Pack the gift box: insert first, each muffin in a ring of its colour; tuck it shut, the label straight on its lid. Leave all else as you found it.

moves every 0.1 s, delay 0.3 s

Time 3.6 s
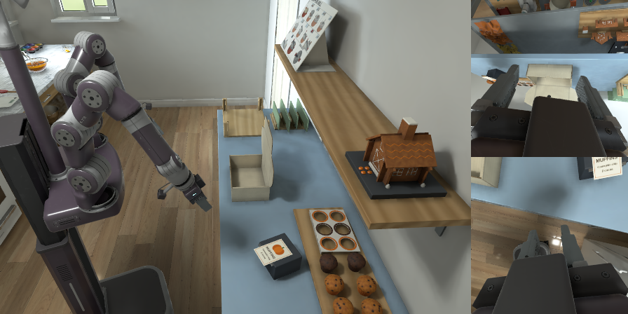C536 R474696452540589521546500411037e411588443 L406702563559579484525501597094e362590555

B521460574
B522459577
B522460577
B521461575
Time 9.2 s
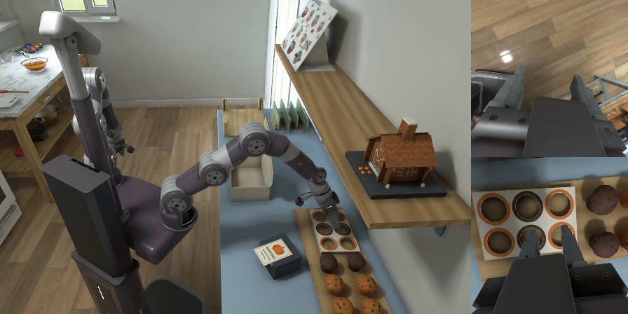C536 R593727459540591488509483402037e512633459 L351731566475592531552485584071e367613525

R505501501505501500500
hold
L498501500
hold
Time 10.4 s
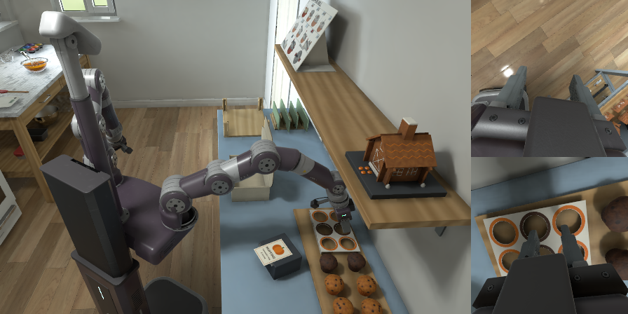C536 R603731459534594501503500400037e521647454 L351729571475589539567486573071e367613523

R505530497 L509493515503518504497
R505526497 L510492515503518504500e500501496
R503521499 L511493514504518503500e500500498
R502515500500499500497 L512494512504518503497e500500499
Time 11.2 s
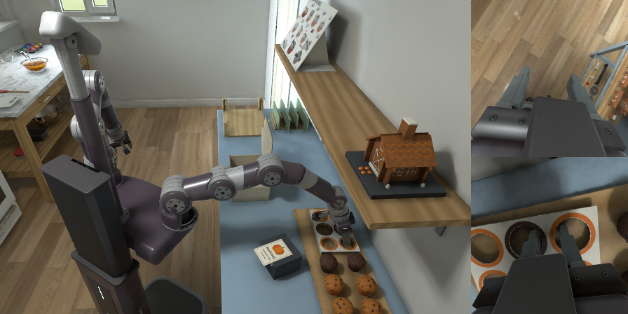C536 R606747458534594501503500400034e526660454 L358725581487583554592489539062e367614520

hold
R499500500500500500497 L499500500500500500497
hold
R499500500500500500497
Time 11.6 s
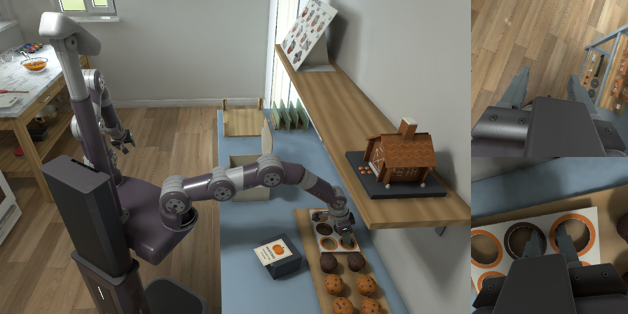C536 R607748458534594501503500400028e526660454 L362723583493582557596490526062e367613521

hold
R499500500500500500497
hold
R499500500500500500497
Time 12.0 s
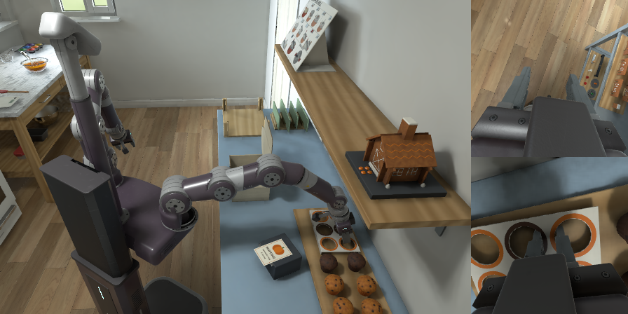C536 R607748458534594501503500400022e526660454 L362723583493582557596490526059e367613521

hold
R499496500500500500497 L500499500500501500500
R499481500 L506497503501507501500
R498463500 L513495506503514502497
R494456500 L517495506503518502500
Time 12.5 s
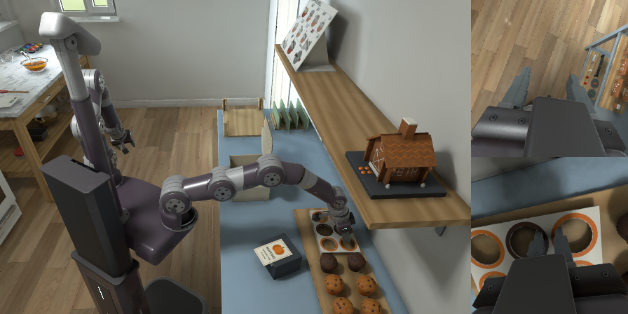C536 R607748458534594501503500400018e526660454 L362723583493582557596490526059e367613521

R488460500 L518496504502519501497
R474473500 L518496502502519501500
R459486500 L519496501502519501497
R449493499 L520496499502519501500
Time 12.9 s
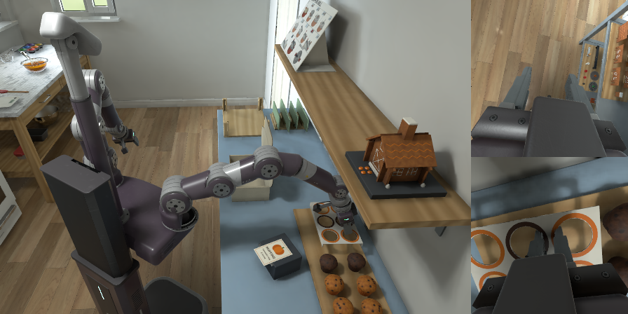C536 R605734458534594501503500400017e523652454 L368722586503580560600493505054e367613521

R444495499500499500500 L519497497501519501496
R443496499 L518498495501519501500
R444497500 L518498493501518501500
R444498500 L518499492501519501500
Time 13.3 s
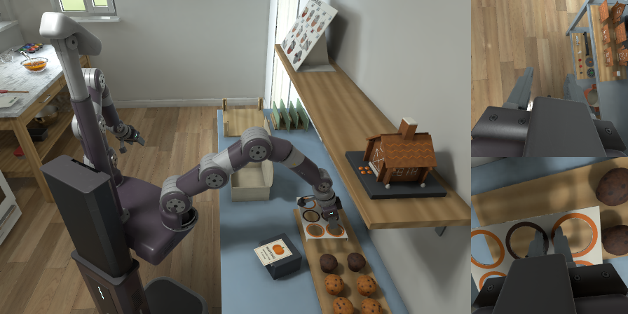C536 R588728458535594501503500400017e514635454 L377720586518579559597495477047e367612521

R444498500 L518499490500519502497
R444498500 L516499488500519502500
R444497500500499501500 L515500487499519501497e500499501
R444497500 L513501485499519501500e500500502
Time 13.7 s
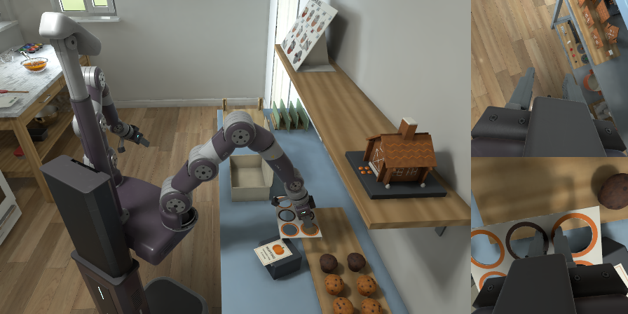C536 R564727458535593501504500400017e501622454 L385720583531579553588498452044e367611523

R445497501 L512501484499519502497
R450498506 L511502483499518502500
R456500513500500501500e480499501 L509502483498517502500e500501499
R464501523 L505501489499511501500
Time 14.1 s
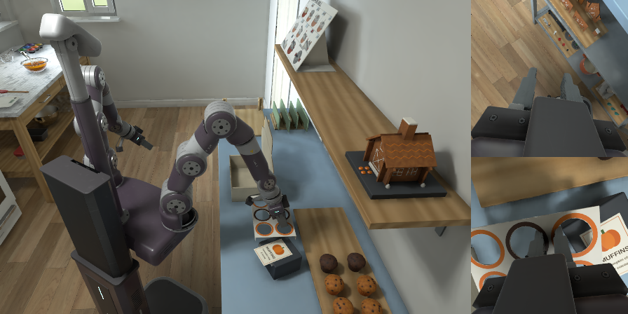C536 R541726458535594502505500400017e487613453 L391720577542580542571500429038e367611523

R468502536500499501500
R476502549
R488501553
R496501554
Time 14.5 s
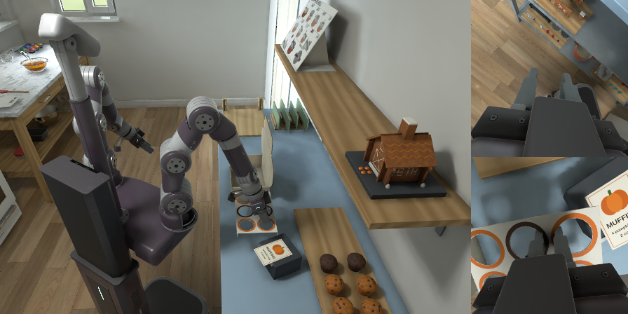C536 R526725464535594501505500400017e475611455 L395720572548582532555500417038e368611523

R499501555
R499501555
R498500555
R498500555
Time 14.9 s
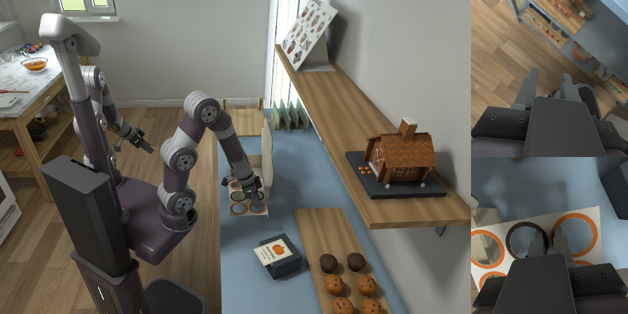C536 R521726486535594501506499400017e474611465 L394720572548582532556500417038e368611523

R498500555
R498500555
R498500555501499501500
R498500555
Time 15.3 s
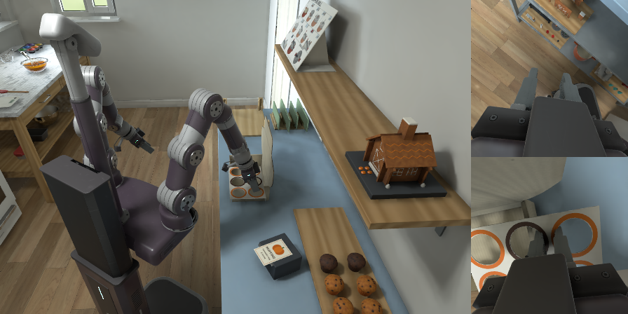C536 R521726510535594501506499400017e475614478 L395720572548582532556500417038e368611523

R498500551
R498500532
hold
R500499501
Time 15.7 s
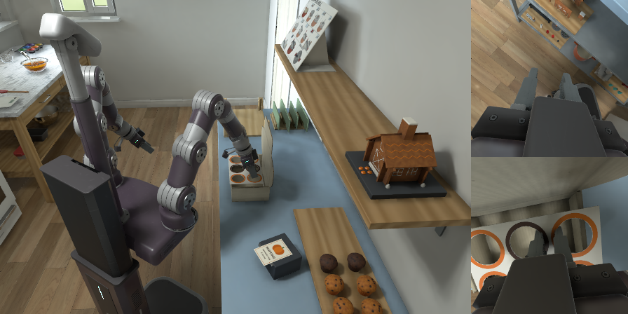C536 R520726536534594501506499400017e476622494 L395720572548582532556500417038e368611523

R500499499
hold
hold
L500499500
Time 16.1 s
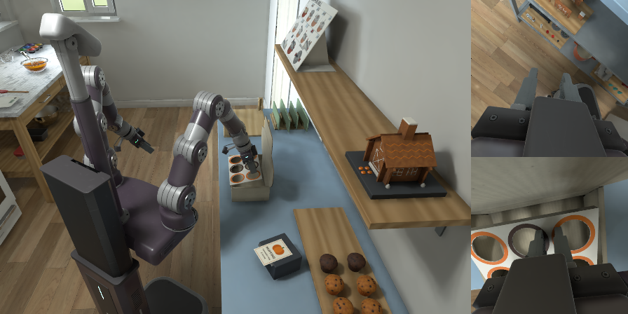C536 R520726539534594502506499400017e476623495 L394720572548582532556500417038e367611523

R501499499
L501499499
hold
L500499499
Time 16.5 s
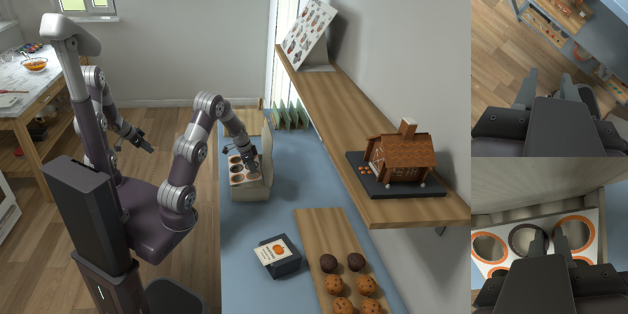C536 R520726539534594502506500400017e476623495 L395720572548582532556500417038e368611523

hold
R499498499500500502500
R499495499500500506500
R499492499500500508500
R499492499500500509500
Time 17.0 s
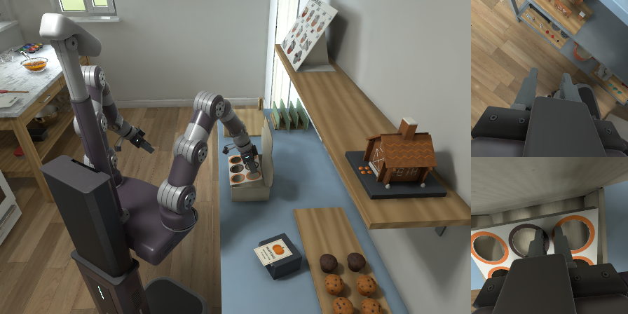C536 R520726539534594502506500400017e476623495 L395720572548582532555500417038e368611523

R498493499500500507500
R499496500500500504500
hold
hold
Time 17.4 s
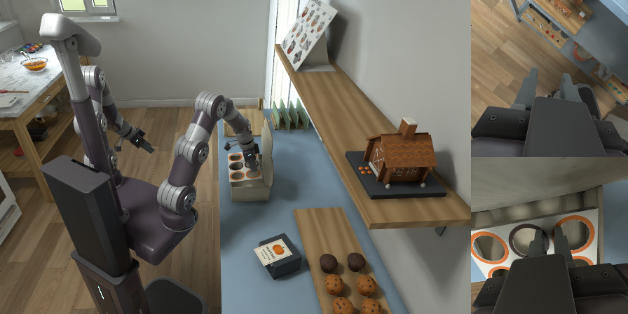C536 R520724539524597502506500400017e478623494 L395720572548582532556500417038e368611523

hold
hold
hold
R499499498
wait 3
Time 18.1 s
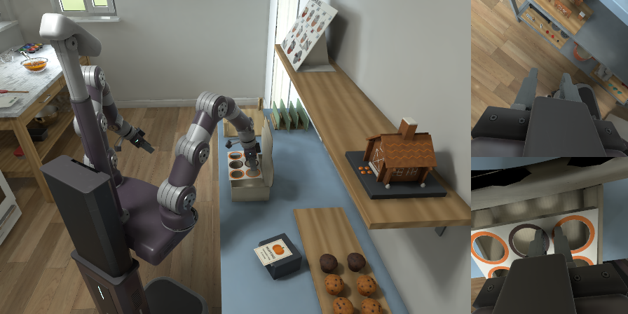C536 R520723539521598501506500400017e478623493 L395720572548582532556500417038e368611523

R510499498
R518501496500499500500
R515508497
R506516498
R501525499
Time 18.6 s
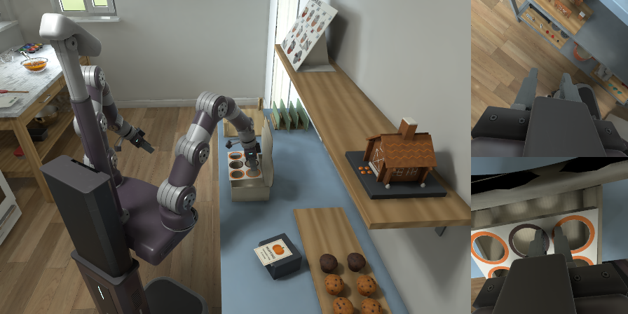C536 R521723538521598501506500400017e479623493 L395720572548582532556500417038e368611523

R499532499
R499533499
R500530499
R500523499
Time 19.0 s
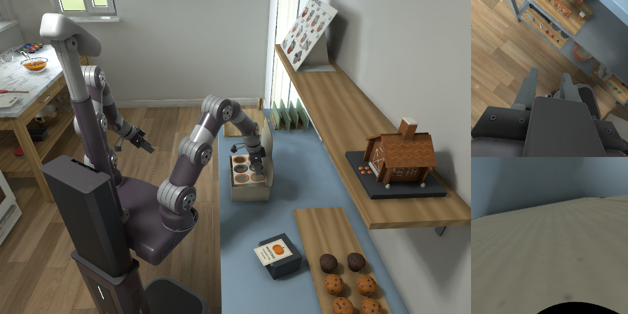C536 R525730538520598501507500400017e483627496 L395720572548582532556500417038e368611523

R500516499
R500510499
R501507500500500500513
hold
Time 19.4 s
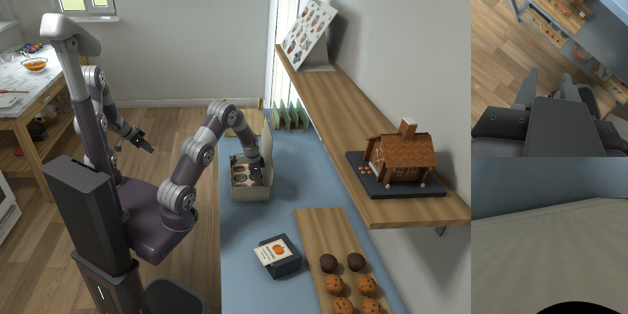C536 R525743538520598501507500400017e486634500 L395720572548582532556500417038e368611523

R500501499
hold
hold
hold
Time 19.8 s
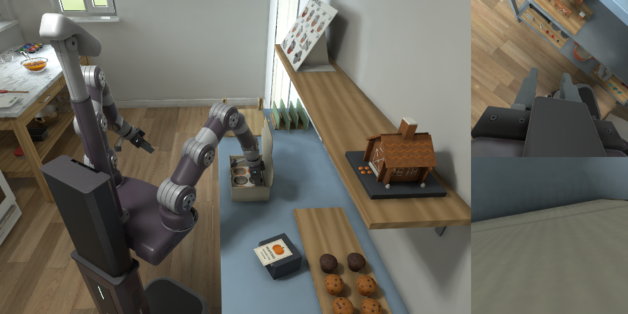C536 R526747538520598501507500400030e488637502 L395720572548582532556500417038e368611523

R499483499500500499504
R498466499
R495455497
R492454492500501501500
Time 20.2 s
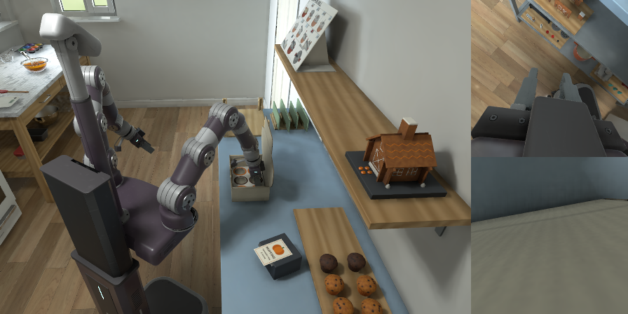C536 R525746538520598501507500400030e488637502 L395720572548582532556500417038e368611523

R494464479499505500500
R498478464499509498500
R501488452498511497500
R502493446498512497500
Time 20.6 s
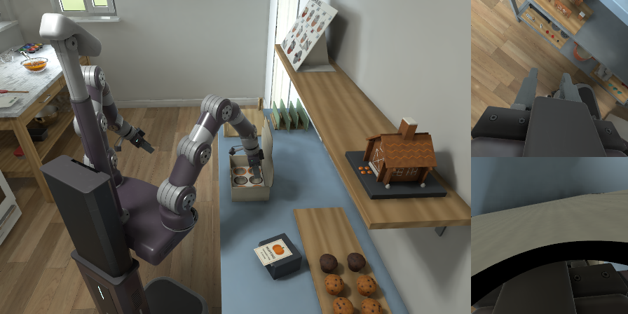C536 R523728535521598501506500400034e482626495 L395720572548582532556500417038e368611523

R502495444497512497500
R502496443497513498500
R503496443497513497500
R504496444497513497500
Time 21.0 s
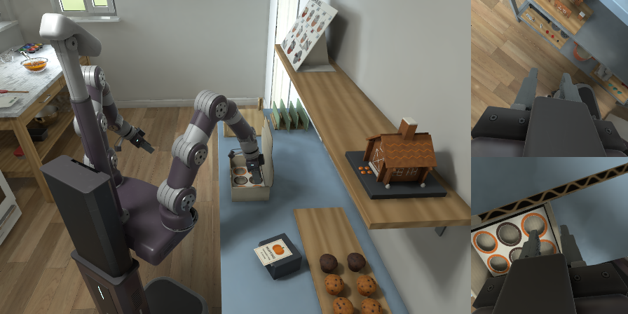C536 R524724515525597496490499401034e479618484 L395720572548582532555500417038e368611523

R507496445498513497500
R511497446498513497503
R514497448497513497500
R517498449497512497505
